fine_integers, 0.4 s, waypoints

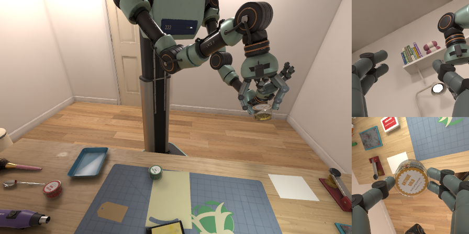R 662 -118 336, 35 11 -93, -79 -50 -36, 47, tips 0 -32 145, 12 32 146, -12 33 146. L 603 77 395, 32 -46 83, -37 -87 -33, 67, tips 0 43 146, 12 -42 147, -12 -42 147. Camera 828 -587 542, -66 55 -51, 62 78 4
66186,-11792,33569,-24800,13928,-3647,4696,0,-3153,14481,1151,3212,14619,-1152,3295,14643,60268,7705,39485,5857,-6014,27140,6721,0,4262,14576,1151,-4172,14667,-1151,-4167,14680

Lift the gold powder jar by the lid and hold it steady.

65766,-4744,41164,-25310,11051,2063,3200,0,21,13290,1151,632,13917,-1152,604,13847,60303,7710,39470,5861,-6034,27137,6783,0,4336,14593,1151,-4248,14680,-1151,-4205,14682
